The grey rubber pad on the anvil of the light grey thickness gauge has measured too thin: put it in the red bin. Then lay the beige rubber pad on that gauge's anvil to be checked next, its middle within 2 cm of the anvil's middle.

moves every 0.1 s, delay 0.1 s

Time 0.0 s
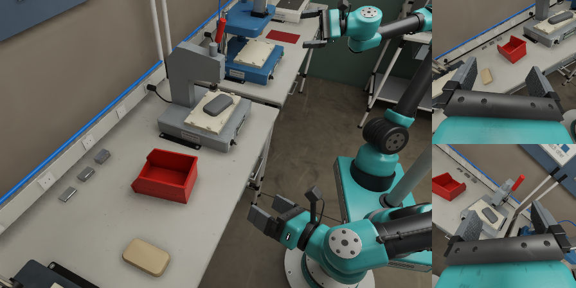C547 R571606482401515507495435576094 L527647337430517569567547557094

hold
R496505503500499498500
R491513507499499496500
R483524511498498492500
R476535516498496489500
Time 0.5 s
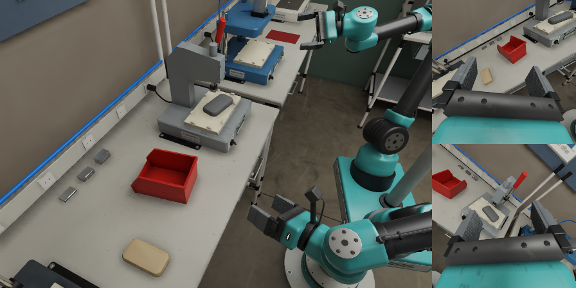C547 R568609484402520506491436577094 L527646337430517569567547557094

R472541519497494487500
R472543520495494486500
R471544520494493487500
R471543520494493488500
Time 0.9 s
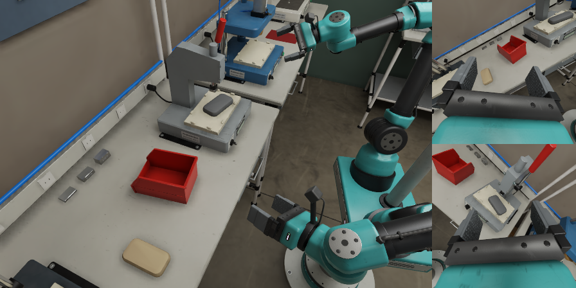C547 R556628492408539495472445579094 L527647337430517569567547557094

R471543520493492488500
R471544520492491488500
R472543520491491489500
R472540519490491491500
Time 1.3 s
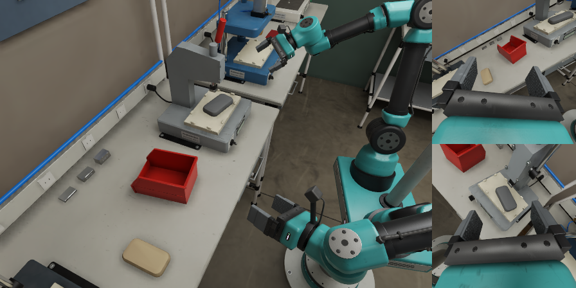C547 R543647501418553478453461579094 L527647337430517569567547557094

R471541519490491491500
R472540519490491492500
R471541519490490493500
R471541519490489494500
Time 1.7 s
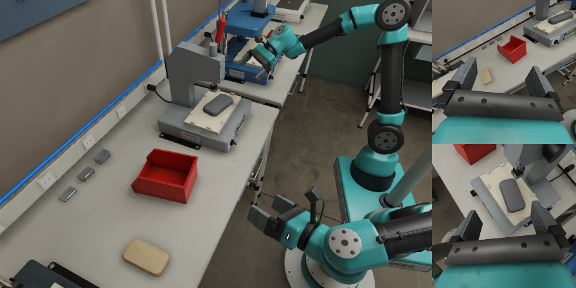C547 R530665509430558458438480576094 L527647337430517569567547557094

R471540519489490495500
R472539519489490496500
R477532515492491497500
R484523511494494498500
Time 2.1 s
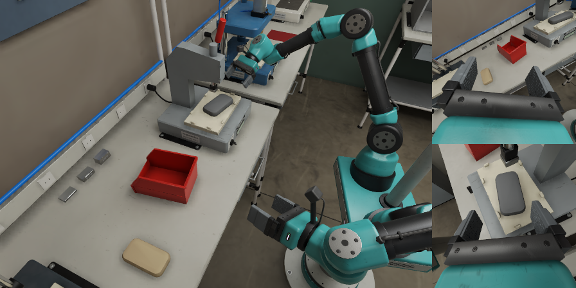C547 R518682517443555439425497567094 L527647337430517569567547557094

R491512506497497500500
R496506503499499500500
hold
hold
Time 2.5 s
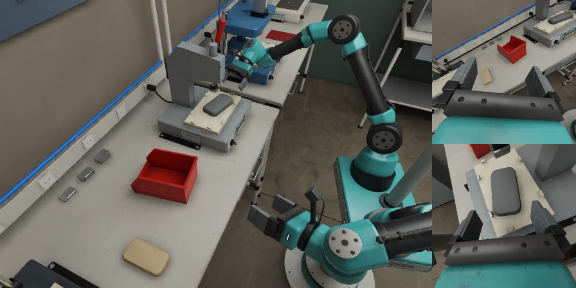C547 R515687519446553434423500563094 L527647337430517569567547557094

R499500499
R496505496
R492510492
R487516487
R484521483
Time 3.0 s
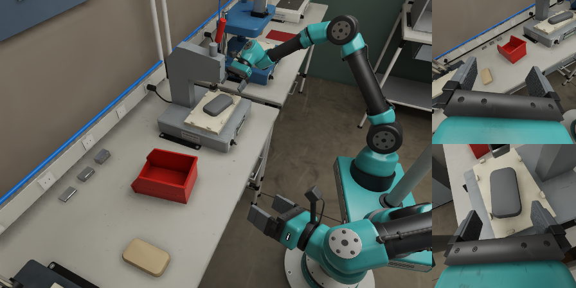C547 R513689517446553434423500563094 L527647337430517569567547557094

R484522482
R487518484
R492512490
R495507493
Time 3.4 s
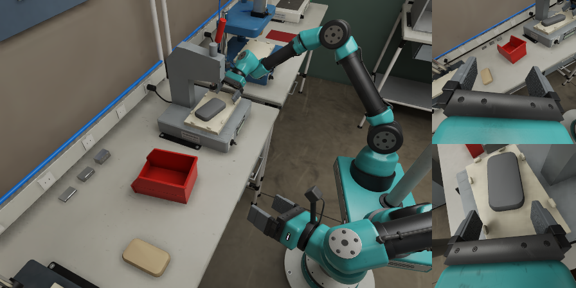C547 R506698510446553434423500563094 L527647337430517569567547557094

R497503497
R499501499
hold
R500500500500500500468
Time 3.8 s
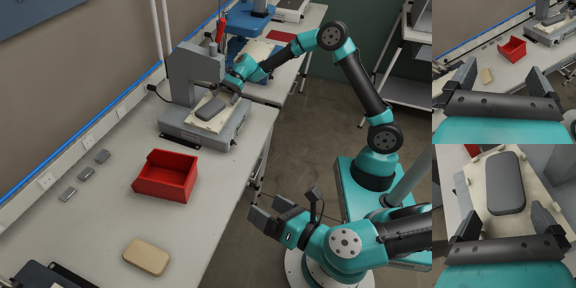C547 R505699508446553434423500563094 L527647337430517569567547557094

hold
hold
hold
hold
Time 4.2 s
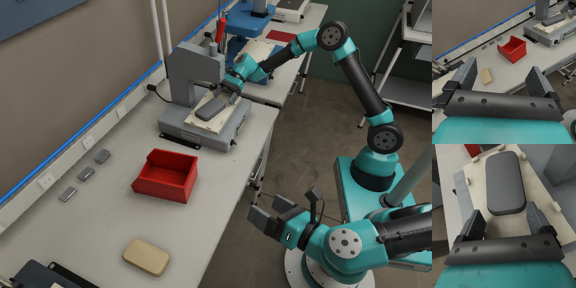C547 R505699508446553434423500563075 L527647337430517569567547557094

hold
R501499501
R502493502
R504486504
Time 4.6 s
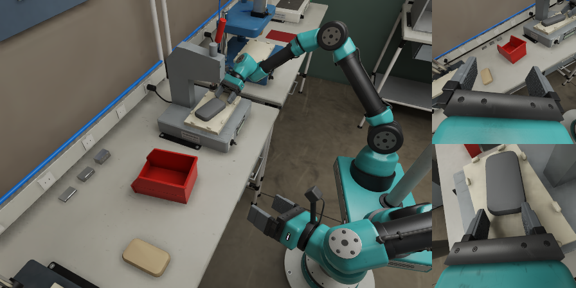C547 R505699508446553434423500563062 L527647337430517569567547557094

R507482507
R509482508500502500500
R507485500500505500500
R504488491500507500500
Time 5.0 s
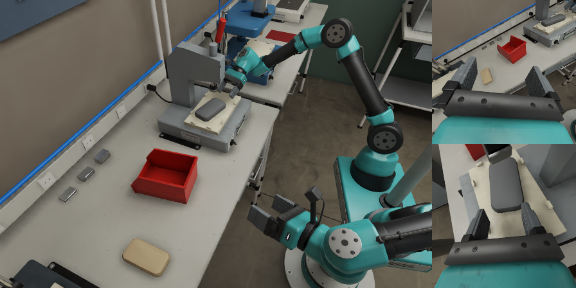C547 R508692511445553435424500564062 L527647337430517569567547557094

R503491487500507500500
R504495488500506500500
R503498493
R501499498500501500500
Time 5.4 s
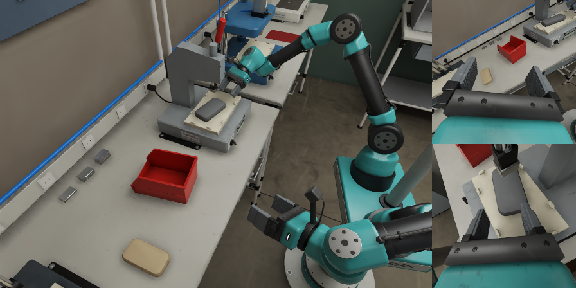C547 R510688506439553441430500572062 L527647337430517569567547557094

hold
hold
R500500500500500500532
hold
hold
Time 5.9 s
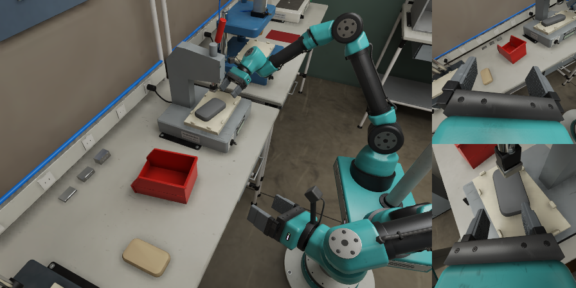C547 R510688506439553442431500572062 L527647337430517569567547557094

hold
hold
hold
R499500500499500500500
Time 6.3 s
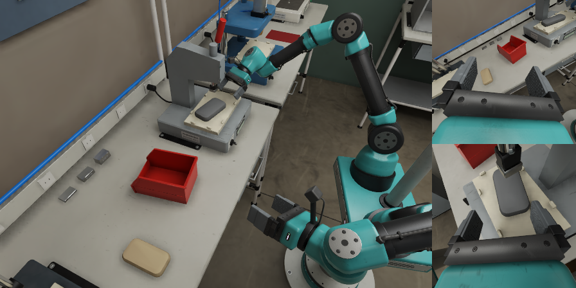C547 R510688506439553442431500572094 L527647337430517569567547557094

R497500500497501502500
R494501501495502505500
R490500501493503509500
R488501501491504511500
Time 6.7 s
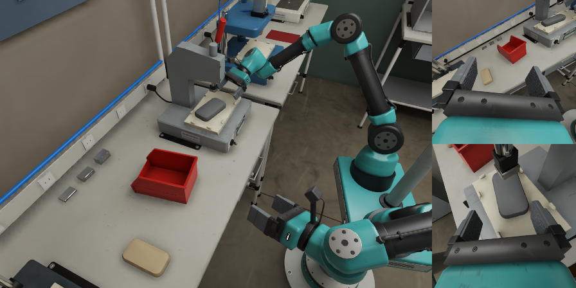C547 R509688506436548440432501573094 L527647337430517569567547557094

R486504499492504510500
R484508496493503508500
R481515490496502505500
R480521485
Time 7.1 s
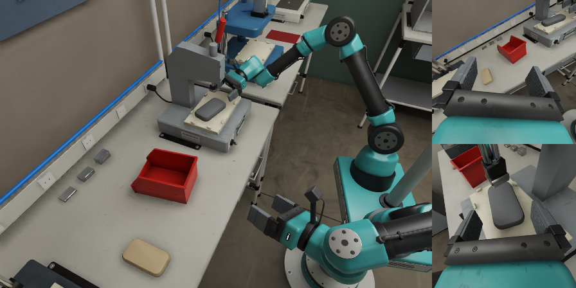C547 R503690505427531439436500577094 L527647337430517569567547557094

R485518487
R490512492
R495505496
hold
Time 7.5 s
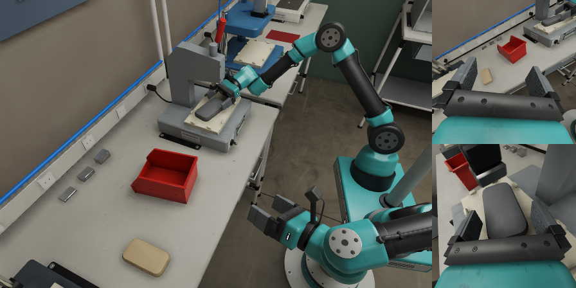C547 R496697500426529439436500577094 L527647337430517569567547557094

R500500500
R500501500500500500468
hold
hold
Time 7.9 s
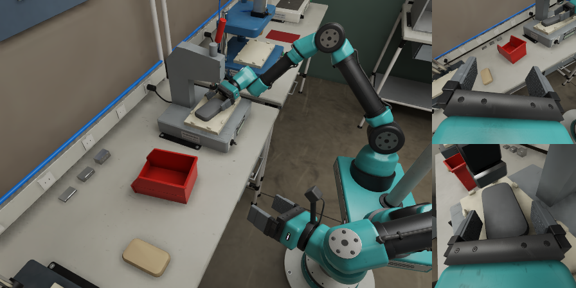C547 R495698500426529439436500577094 L527647337430517569567547557094

hold
hold
hold
R501509500
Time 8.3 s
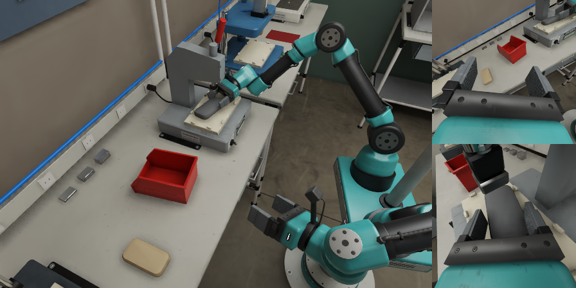C547 R495695500426528439436498577069 L527646337430517569567547557094

R499501500500500499500
hold
hold
hold
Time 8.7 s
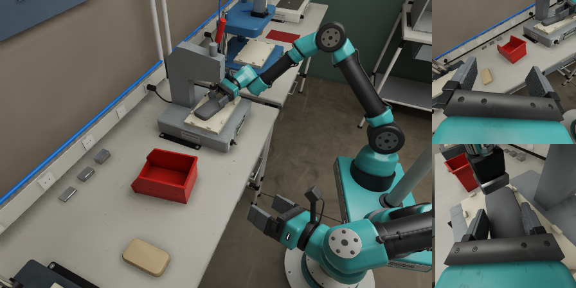C547 R495695500425528439436496577062 L527647337430517569567547557094

hold
R500500500499500499532
hold
hold
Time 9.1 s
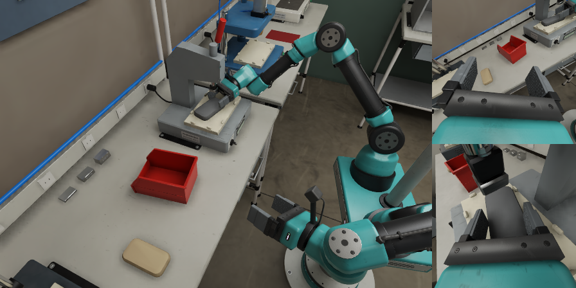C547 R495695500426528439436498577072 L527647337430517569567547557094

hold
hold
hold
R501501500500499500500
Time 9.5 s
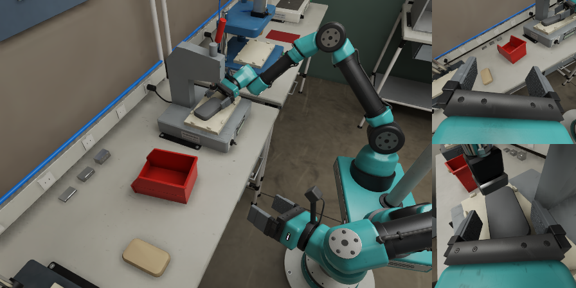C547 R495695500426528439436498577094 L527647337430517569567547557094

R502502501501496499500
R502502503501494498500
R502503503501494497500
R502504503501494497500
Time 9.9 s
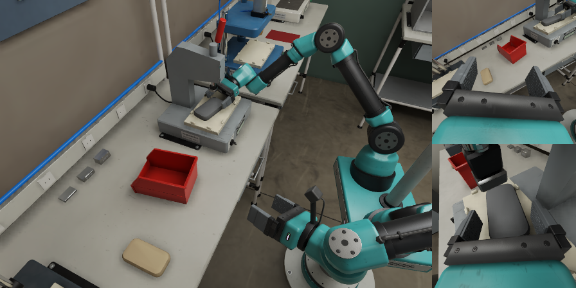C547 R496696501430530435431498573094 L527647337430517569567547557094

R502504503501494497500
R502504502501493497500
R501504500501494498500
R500505500500496498500
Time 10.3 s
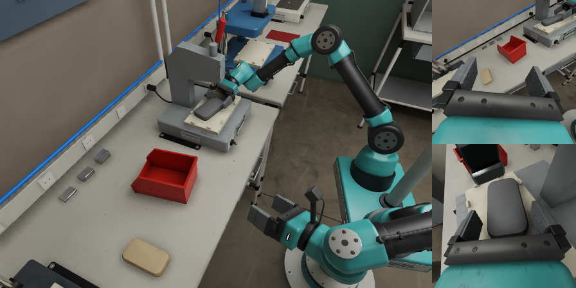C547 R497698502438534429425500566094 L527647337430517569567547557094

R499504499500498499500
R499503499
hold
hold
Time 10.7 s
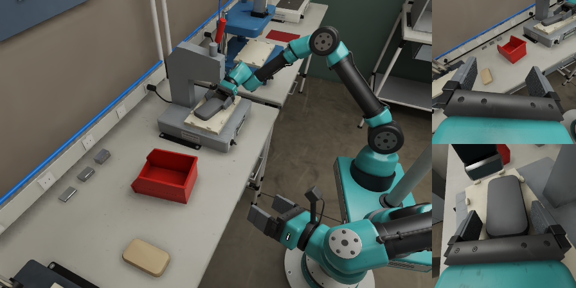C547 R496699501441535428423501564094 L527647337430517569567547557094

hold
R499500499
R498500498500500500468
hold
hold
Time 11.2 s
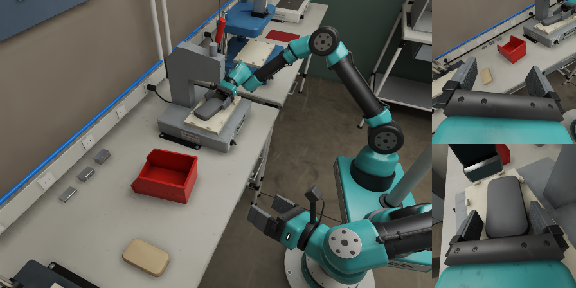C547 R496699501441535428423501564085 L527647337430517569567547557094

hold
hold
hold
hold
R503498503
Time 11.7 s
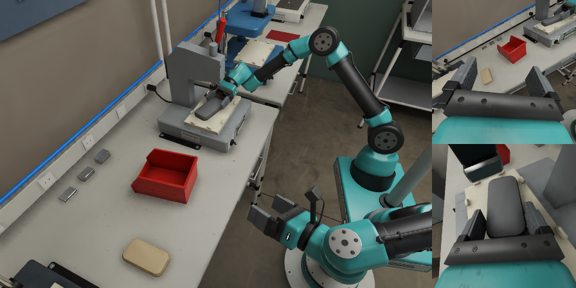C547 R496699501440535428423501564074 L527647337430517569567547557094

R507494508
R511489513
R513486515
R510484510500501500500
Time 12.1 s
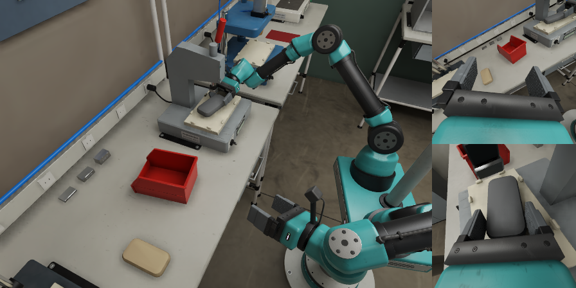C547 R499696505440536428423501564074 L527647337430517569567547557094

R505484504500502500500
R502490501
hold
hold
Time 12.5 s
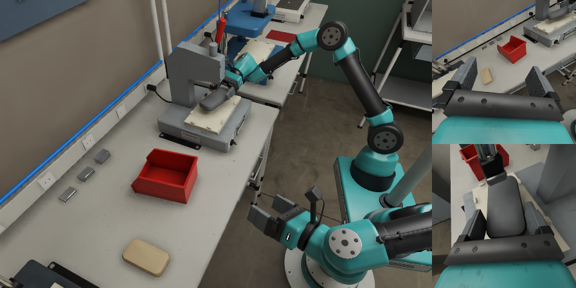C547 R502691507439536429424501565074 L527647337430517569567547557094

hold
R504495494500503498500
R510490487501507496500
R521486479502510495500
R529485474502512494500
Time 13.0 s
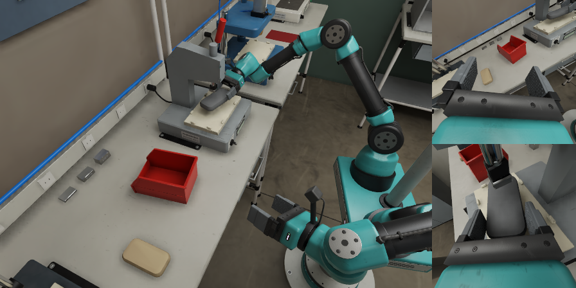C547 R504689504437538432428503569074 L527647337430517569567547557094

R526486472503511494500
R517489470503510494500
R503491466504511494500
R490493463506511494500
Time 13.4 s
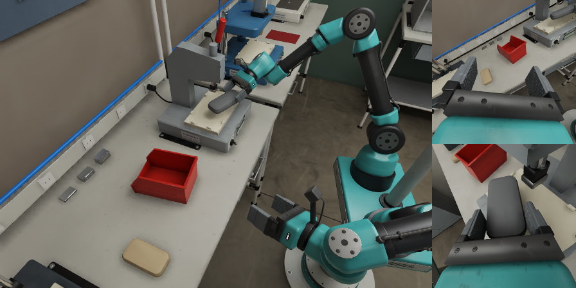C547 R514683492430547446441506581074 L527647337430517569567547557094

R481494459507510495500
R475493457507510496500
R471493457506510495500
R470493458506510495500
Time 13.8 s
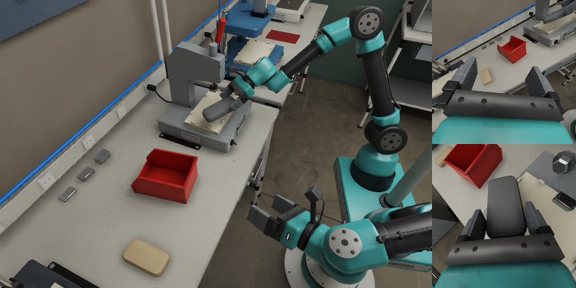C547 R507680475427557463455501590074 L527647337430517569567547557094

R469492459506510496500
R468492460505510496500
R467493460504511495500
R467493460504512495500
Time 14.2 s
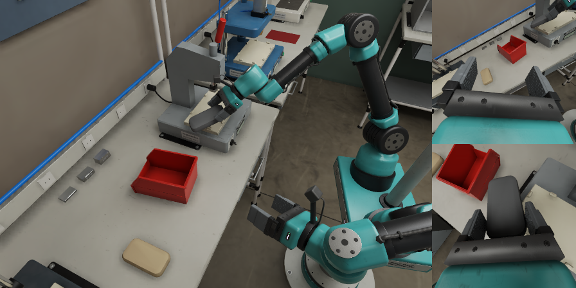C547 R494677456427565480470496595074 L527647337430517569567547557094

R467494461503513495500
R466495460502513495500
R467495461501514495500
R467497461500514494500
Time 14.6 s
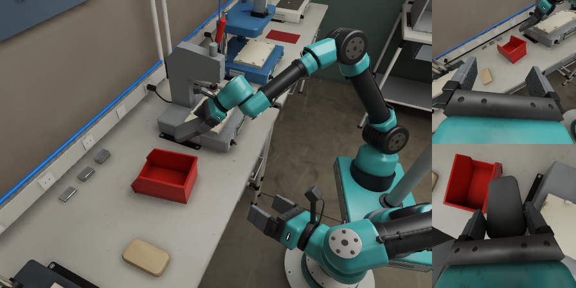C547 R480675438431572497488493599074 L527647337430517569567547557094

R468500463498514494500
R469504464496515495500
R473507470495514496500
R476512474495511496500
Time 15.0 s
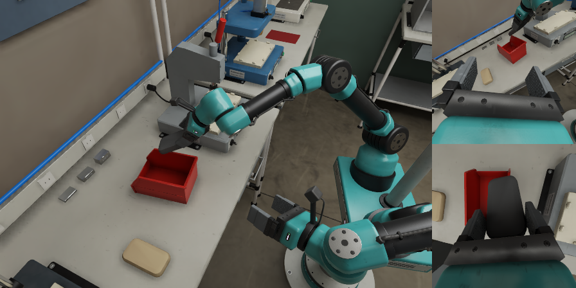C547 R466675422439578509510496599074 L527647337430517569567547557094

R479523481496508497500
R481533487498504499500
R481541493499502500500
R482545496
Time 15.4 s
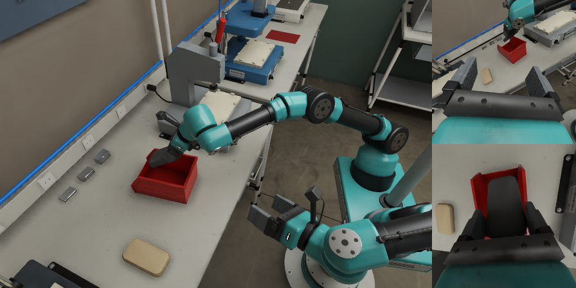C547 R457685412444582512522501598074 L527647337430517569567547557094

R484544497
R487535498
R491523498499500501500
R494516499
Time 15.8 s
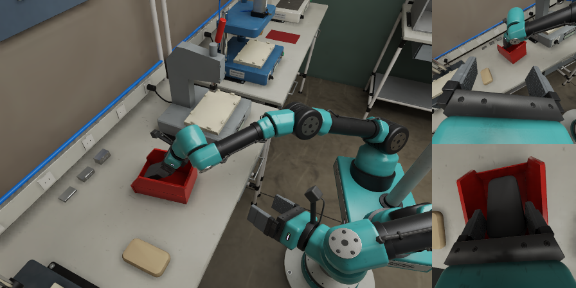C547 R450704411444582512523501597074 L527647337430517569567547557094

R496508499500500501500
R499504500
hold
hold
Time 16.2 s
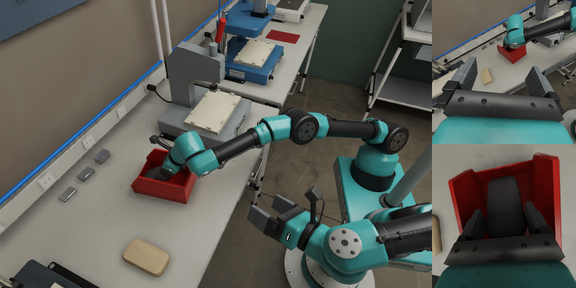C547 R448708410443581512523502597074 L527647337430517569567547557094

R500499500500500500510 L493506499501498498500
L484514498501496496500
L473523498502495494500
L466529497502493492500
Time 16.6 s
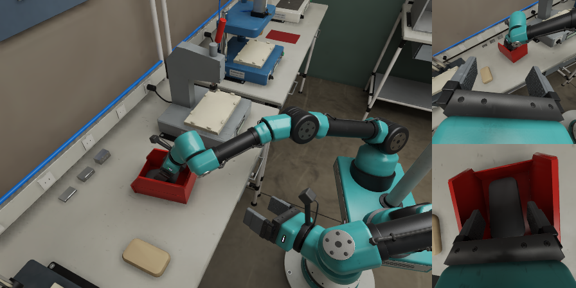C547 R448708410443581512523502597084 L524650336428518567567545559094

R499501500 L462533496503491490500
R500499500 L460534496503490490500
R503491500 L460534496503491490500
R507479501 L460534496503491490500
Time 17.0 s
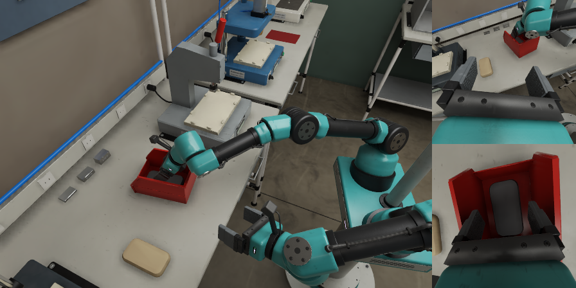C547 R448708410443581512523502597084 L507663335424526559565533569094

R512467503 L461534497503491490500
R516457504 L461534497502491490500
R520451505 L460534496502490490500
R524453507500500499510 L460534496503490491500
